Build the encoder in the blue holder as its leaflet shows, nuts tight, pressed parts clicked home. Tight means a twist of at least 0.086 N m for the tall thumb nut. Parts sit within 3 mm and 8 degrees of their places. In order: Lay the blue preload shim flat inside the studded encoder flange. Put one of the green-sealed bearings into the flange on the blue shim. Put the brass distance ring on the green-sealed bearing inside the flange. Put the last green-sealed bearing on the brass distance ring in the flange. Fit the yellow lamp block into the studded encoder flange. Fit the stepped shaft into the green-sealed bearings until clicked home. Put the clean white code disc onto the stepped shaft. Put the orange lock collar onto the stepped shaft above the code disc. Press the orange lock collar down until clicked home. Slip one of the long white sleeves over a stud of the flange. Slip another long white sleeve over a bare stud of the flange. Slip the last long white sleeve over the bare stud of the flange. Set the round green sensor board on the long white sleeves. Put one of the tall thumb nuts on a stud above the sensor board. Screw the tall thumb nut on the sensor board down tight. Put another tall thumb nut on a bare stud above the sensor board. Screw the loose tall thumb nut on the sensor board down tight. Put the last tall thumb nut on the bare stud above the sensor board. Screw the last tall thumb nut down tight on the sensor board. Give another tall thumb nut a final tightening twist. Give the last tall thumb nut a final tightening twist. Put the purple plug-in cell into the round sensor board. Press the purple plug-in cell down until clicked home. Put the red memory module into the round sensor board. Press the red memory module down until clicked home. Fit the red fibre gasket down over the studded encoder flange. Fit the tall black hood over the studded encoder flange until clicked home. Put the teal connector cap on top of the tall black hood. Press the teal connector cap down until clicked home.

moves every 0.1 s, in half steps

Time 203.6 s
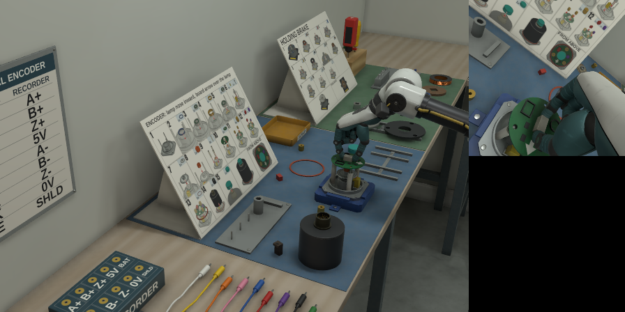C527 R569670577498600499411499546009t515531624i515563625m507545562r490543555l478542551e655634519

R501506496t500510497
R500506498
R498506498
R498506498
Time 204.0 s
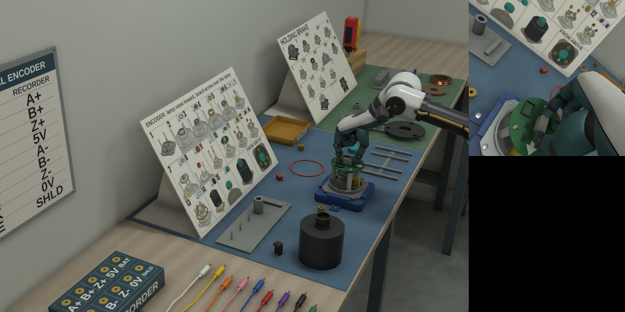C527 R569672577498600499411499546009t515531624i515563625m507545562r490543555l478542551e655635519

R500506498
hold
R500500498
hold
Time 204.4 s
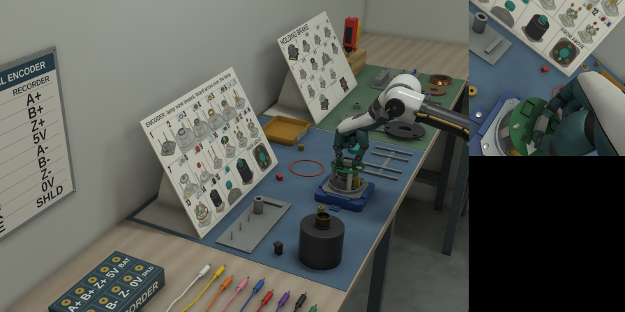C527 R569673577498600499411499547009t515531624i515563625m507545562r490543555l478542551e655635518

hold
hold
hold
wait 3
Rt500505499i501495499
